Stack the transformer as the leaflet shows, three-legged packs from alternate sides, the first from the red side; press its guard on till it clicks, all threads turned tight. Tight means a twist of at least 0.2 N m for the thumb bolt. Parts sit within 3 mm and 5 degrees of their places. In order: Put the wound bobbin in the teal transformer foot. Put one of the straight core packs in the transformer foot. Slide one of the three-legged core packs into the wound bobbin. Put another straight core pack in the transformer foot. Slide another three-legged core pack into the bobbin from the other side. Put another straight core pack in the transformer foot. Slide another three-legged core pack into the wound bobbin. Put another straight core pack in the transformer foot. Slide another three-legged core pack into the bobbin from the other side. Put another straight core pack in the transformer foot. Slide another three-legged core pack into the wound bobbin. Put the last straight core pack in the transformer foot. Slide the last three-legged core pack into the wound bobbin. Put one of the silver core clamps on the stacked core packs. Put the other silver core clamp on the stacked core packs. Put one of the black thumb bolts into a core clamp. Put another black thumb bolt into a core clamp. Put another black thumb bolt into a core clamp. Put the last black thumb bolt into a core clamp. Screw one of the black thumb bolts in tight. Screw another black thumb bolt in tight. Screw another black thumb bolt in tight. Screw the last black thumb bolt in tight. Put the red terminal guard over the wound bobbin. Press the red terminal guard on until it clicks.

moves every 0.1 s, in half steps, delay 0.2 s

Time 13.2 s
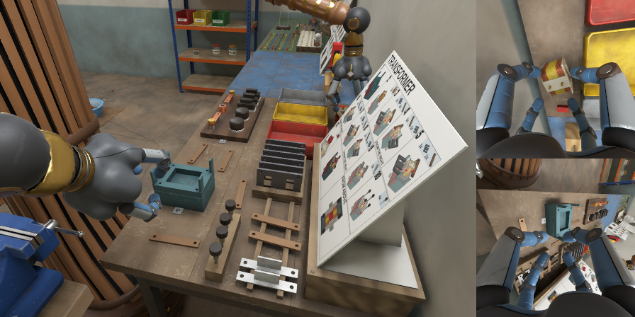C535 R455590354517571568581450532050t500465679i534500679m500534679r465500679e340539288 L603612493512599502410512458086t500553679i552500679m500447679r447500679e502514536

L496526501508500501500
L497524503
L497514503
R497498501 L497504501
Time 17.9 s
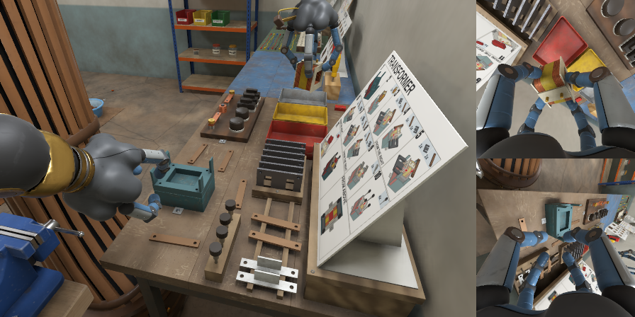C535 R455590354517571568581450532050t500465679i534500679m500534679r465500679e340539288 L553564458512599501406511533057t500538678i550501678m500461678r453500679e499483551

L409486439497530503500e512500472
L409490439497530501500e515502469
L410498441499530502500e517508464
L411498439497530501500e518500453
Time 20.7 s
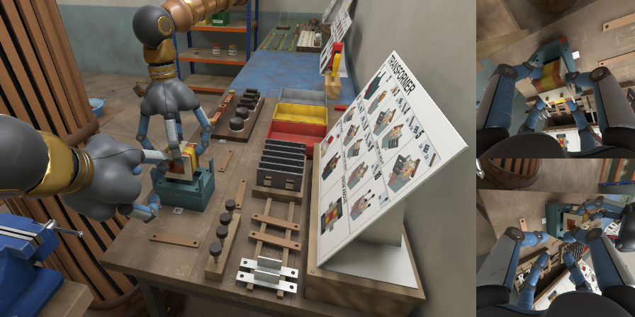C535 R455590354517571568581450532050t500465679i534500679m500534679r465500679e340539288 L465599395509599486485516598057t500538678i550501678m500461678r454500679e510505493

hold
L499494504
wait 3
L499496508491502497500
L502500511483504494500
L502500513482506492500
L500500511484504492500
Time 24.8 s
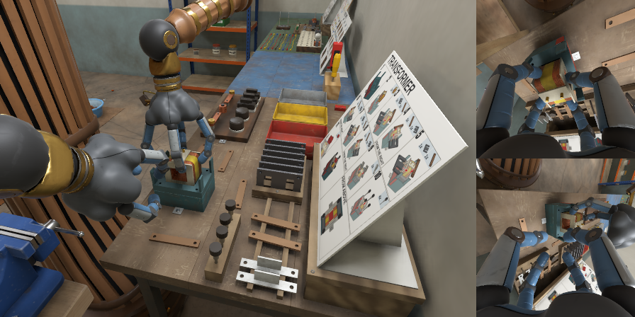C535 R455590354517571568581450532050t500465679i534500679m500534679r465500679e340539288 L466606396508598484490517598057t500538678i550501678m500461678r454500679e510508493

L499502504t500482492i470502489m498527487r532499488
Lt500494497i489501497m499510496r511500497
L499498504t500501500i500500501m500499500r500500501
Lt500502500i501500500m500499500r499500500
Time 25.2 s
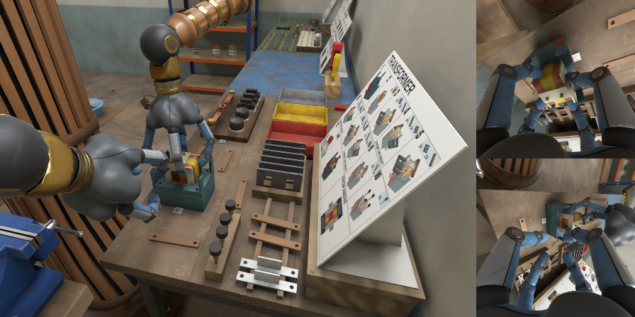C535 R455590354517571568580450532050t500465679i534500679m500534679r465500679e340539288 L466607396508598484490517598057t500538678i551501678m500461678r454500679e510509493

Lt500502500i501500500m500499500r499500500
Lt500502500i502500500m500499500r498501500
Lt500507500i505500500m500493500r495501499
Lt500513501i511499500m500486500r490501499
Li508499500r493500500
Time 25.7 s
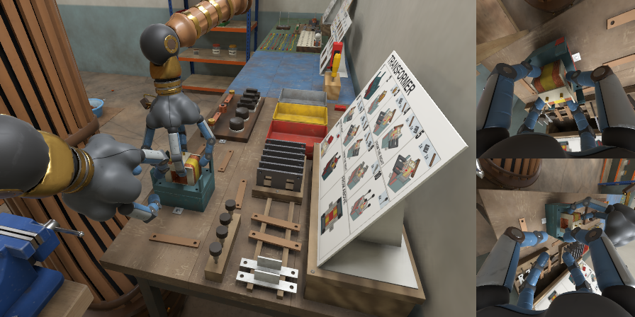C535 R455590354517571568581450532050t500465679i534500679m500534679r465500679e340539288 L466607396508598484490517598066t500543678i554501679m500457678r450500679e510509493

Li503499500m500493500r497500500
Lt500503500i499500500r502499500
hold
hold
R503508503493500502500t500506500i496500500m500496500r505500500 L497474501
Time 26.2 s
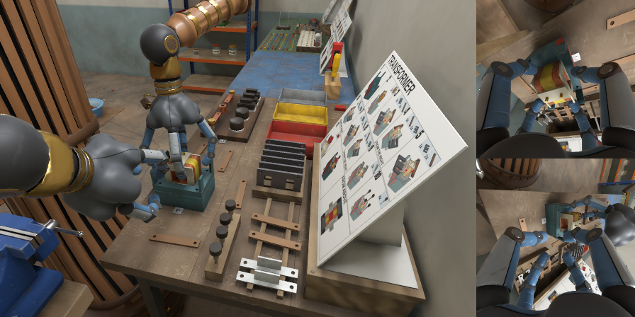C535 R455590354517571568581450532050t500465679i534500679m500534679r465500679e340539288 L466607396508598484489517598089t500554679i561500679m500445679r444500679e510509493

R506520506483500505500 L499446504e506466502
R509532510475498506500i495500500m500495500 L503428516496498505500i498500500e508454530
R512540508468498508500t500503498i496500498m500496498r505500498 L507426530490494509500i497500500
R513542511466498507500t500500499i498500500m500498500r501500500 L512452551483490513500i496500500
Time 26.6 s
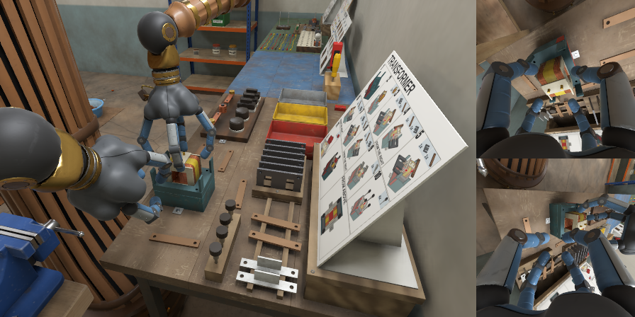C535 R456595354514578560582456538041t500471679i531500679m500531679r470500679e345536285 L466597397507598483488518598090t500555679i560500679m500445679r445500679e511503496

R513542511464498506500t500499500 L516482565476486519500i496500500e485506645
R513542511464498506500t500499501 L516496569474484521500e473508656
R514540509466498507500 L514498568474484521500
R512542508468498508500 L513500566476486521500
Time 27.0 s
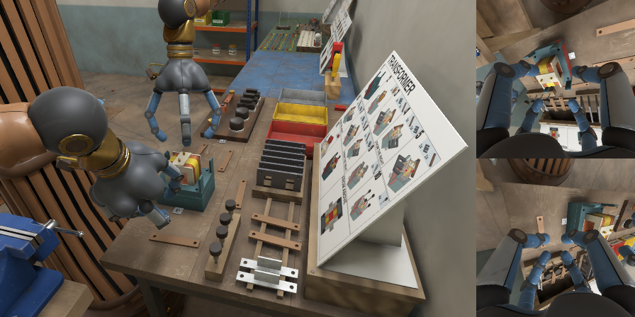C535 R459604355509591541583470547039t500471678i529500679m500529679r471500679e356532282 L469591407499596470478529593090t500555679i556500679m500445679r445500679e510502517

R512542508466498507500 L516498565476486521500
R512542508466498507500e596492510 L515498567474486521500e421518642
R512542508468498506500e595496514 L514500568474486521500e412508630
R508532507475498506500 L514500568474484521500
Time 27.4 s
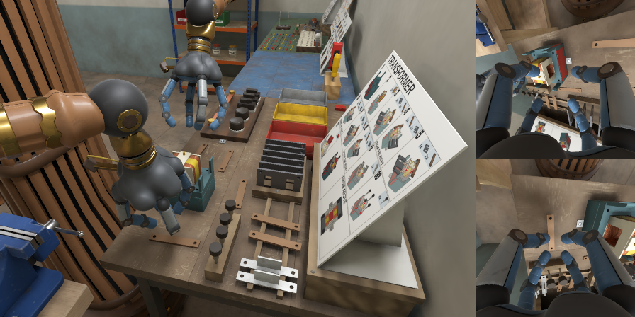C535 R462616356503599514583490555039t500471679i529500679m500529679r471500679e379529283 L472591422489586450461543581090t500555679i555500679m500445679r445500679e493508559

R504520506482500502500 L514500564476484521500
R501510503489500500500 L510500550481490517500
L506500532488494511500
L502498513494496506500
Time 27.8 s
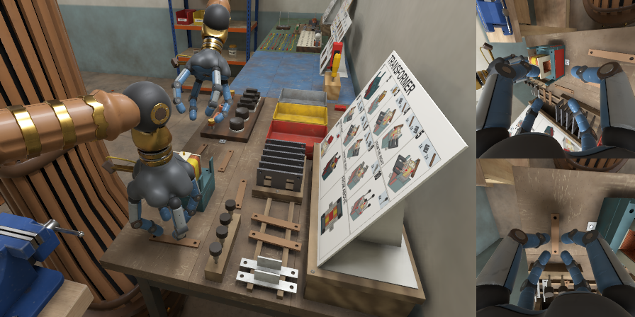C535 R464621357500600501583500556039t500471679i529500679m500529679r471500679e390529285 L475590434484574435447549569090t500555679i555500679m500445679r445500679e477509577

L499500502497498501500
L498500499
hold
hold
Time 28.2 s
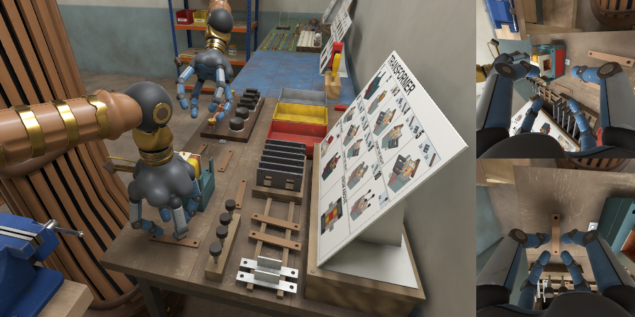C535 R464621356500600500583500556039t500471679i529500679m500529679r471500679e391529285 L476590437483570431443550565090t500555679i555500679m500445679r445500679e470510584

hold
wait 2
L497500497
hold
hold
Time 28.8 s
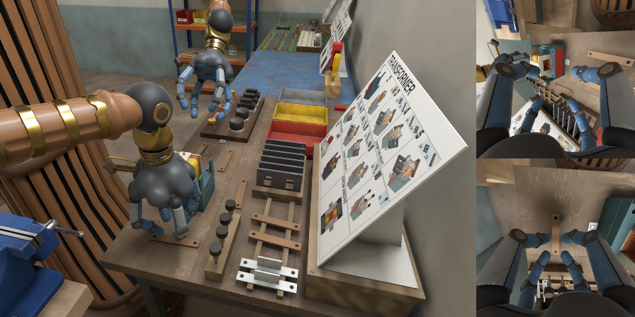C535 R464621357500600500583500556039t500471679i529500679m500529679r471500679e391529285 L476590437483571431443550565090t500555679i555500679m500445679r445500679e470510583

hold
R497516501
R497532501
R498536499
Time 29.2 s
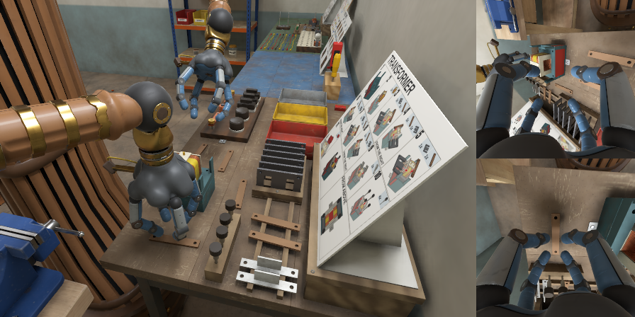C535 R464623357500600500583500556039t500471679i529500679m500529679r471500679e391530286 L476590437483571431443550565090t500555679i555500679m500445679r445500679e470510583

R497532497
R498526499
R497520501
R497512501
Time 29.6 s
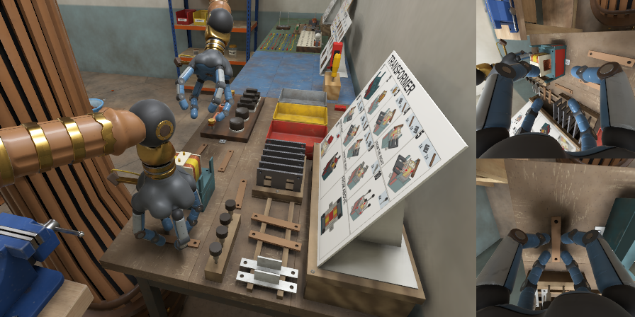C535 R464629356500600500583500556039t500471679i529500679m500529679r471500679e391533287 L476590437483571431443550565090t500555679i555500679m500445679r445500679e470510583

hold
hold
Rt500503500i498500500m500498500r503500500
Rt500505500i495500500m500495500r505500500
Rt500505500r505500500
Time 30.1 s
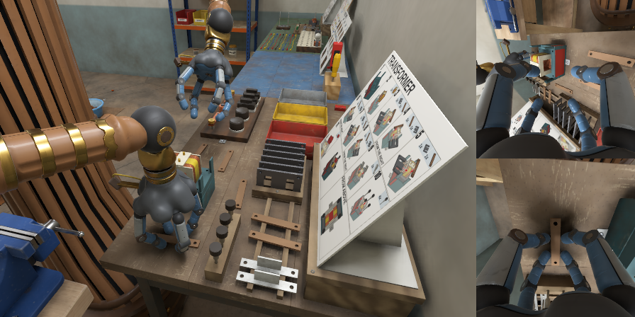C535 R464632357500600500583500556039t500471679i529500679m500529679r471500679e390534288 L476590437483571431443550565090t500555679i555500679m500445679r445500679e470510583

Rt500505500i495500500m500495500r505500500
Rt500505500i495500500m500495500r505500500
Rt500501500i495500500m500495500r506500500
Rt500502499i498500499m500498499r503500499
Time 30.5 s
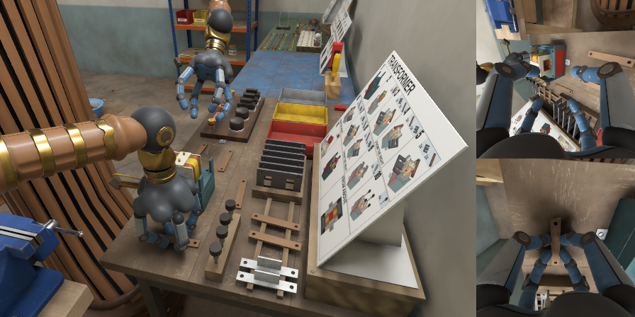C535 R464632357500600500583500556028t500477679i524500679m500524679r476500679e390534288 L476590437483571431443550565090t500555679i555500679m500445679r445500679e470510583

Rt500504497i494500496m500494496r506500496
R498498499t500505497i494500496m500494496r507500495
R498490499t500506498i492499497m499492497r508501496
R498478499t500503499i496499498m499496498r505502498
R498474499
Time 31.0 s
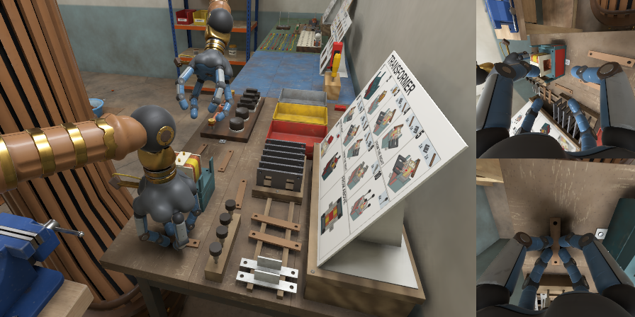C535 R464631357500600500583500556021t500480677i520501678m501520678r480498678e390534288 L476590437483571431443550565090t500555679i555500679m500445679r445500679e470510583

R497474501t500502499i496498498m498496498
R497484501t500503499i495498498m498495498r505502498
Rr506502498
Rt500504498i494498497m498494497r507502497
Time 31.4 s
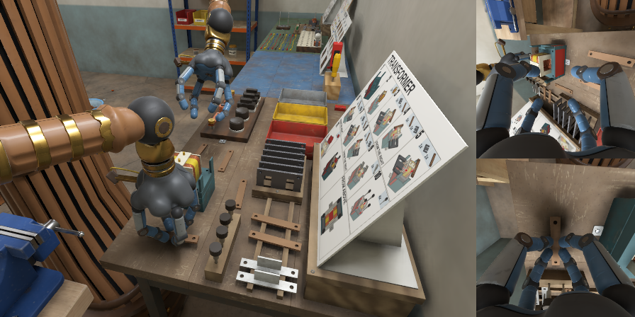C535 R464627356500600500583500556020t500481678i520502678m502520678r480498678e390532287 L476590437483571431443550565090t500555679i555500679m500445679r445500679e470510583

hold
R497498501
hold
hold
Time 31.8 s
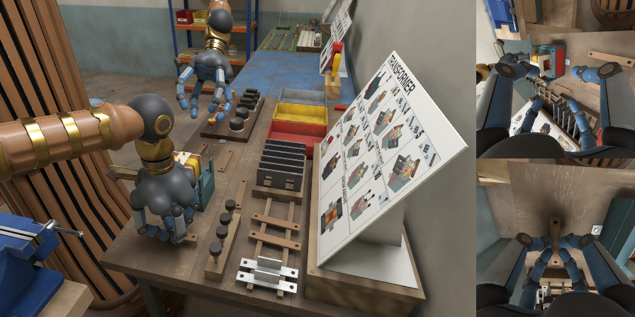C535 R464626356500600500583500556019t500481678i520502678m502520678r480498678e390532286 L476590437483571431443550565090t500555679i555500679m500445679r445500679e470510583

R497488508509500499500
R497478514518502496500
R495468520525502494500e455500489
R493462525532502492500
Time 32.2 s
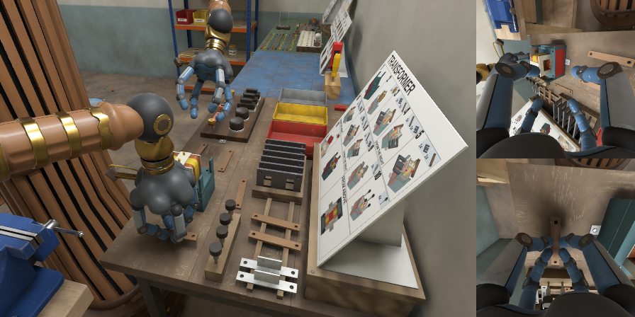C535 R464625357500600502583499556019t500481678i520502678m502519678r480497678e389532286 L476590437483571431443550565090t500555679i555500679m500445679r445500679e470510583

R495458528535502491500
R495460528535502491500
R495460528535502491500
R495460528537500492500
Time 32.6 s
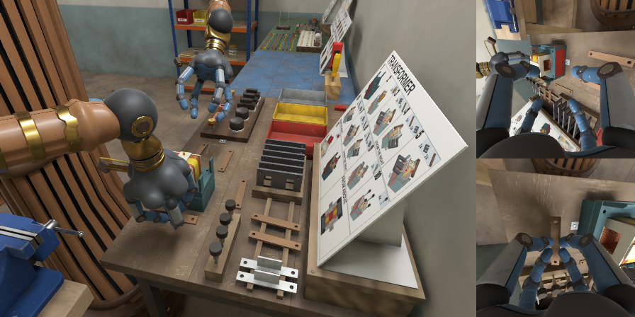C535 R463618363506597524583482552019t500481678i520502678m502519678r480497678e377534284 L476590437483571431443550565090t500555679i555500679m500445679r445500679e470510583

R494460530536500494500
R496460528534502493500
R496462530535502491500
R494462530537502492500
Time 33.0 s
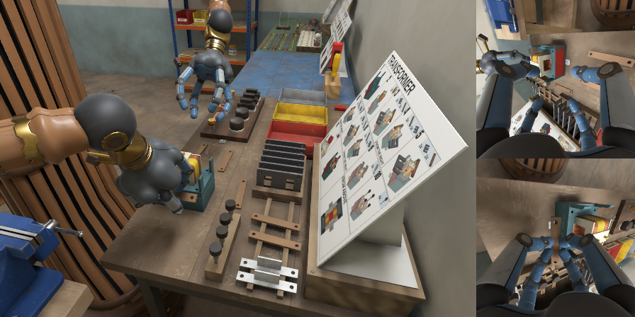C535 R462607372512585552582462543019t500481678i520502678m502519678r480497678e361540286 L476590437483571431443550565090t500555679i555500679m500445679r445500679e470510583

R494464530536502494500e459538526
R495470528532502494500e468536525
R498492518521502495500
R499512510511500498500
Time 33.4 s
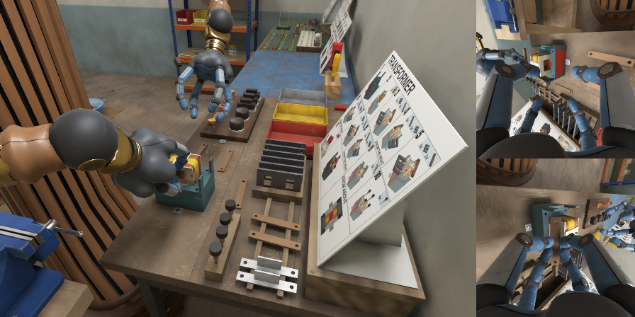C535 R462599379517568572580448530019t500481678i520502678m502519678r480497678e351549292 L476590437483571431443550565090t500555679i555500679m500445679r445500679e470510583

R498512506
R497504501501500498500
hold
R496498499500500500500
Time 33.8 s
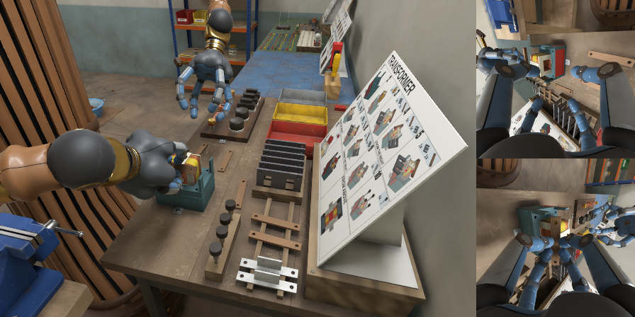C535 R462600381519561577579445525019t500481678i520502678m502519678r480497678e349552294 L476590437483571431443550565090t500555679i555500679m500445679r445500679e470510583

hold
hold
R499500502
hold
